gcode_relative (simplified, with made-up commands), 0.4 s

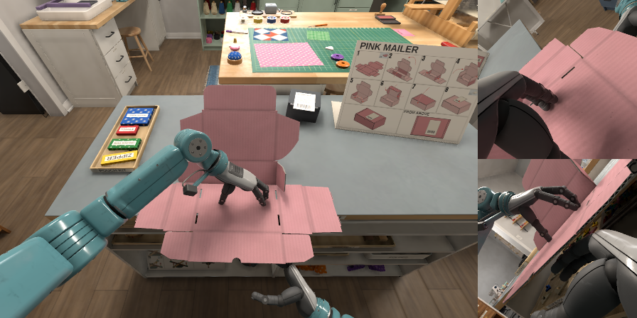R 282 -42 777, 2 99 10, 100 -2 0, 54, tips 15 13 124, 21 81 125, 4 81 125. L 465 -10 815, -4 -3 -100, 1 100 -3, 96, tips 15 11 124, 21 -104 125, 4 -104 125. Base. Head 0 48. Camera 157 0 1331, 67 0 -74, 0 -100 0

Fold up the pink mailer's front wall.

T1 G91 G1 X-2.0 Y3.1 Z34.8 A-6.3 B0.3 C-0.1 S53.8
T2 M100 (thumb) -1.0 -0.6 -0.1
T2 M100 (middle) 0.5 -0.8 1.2
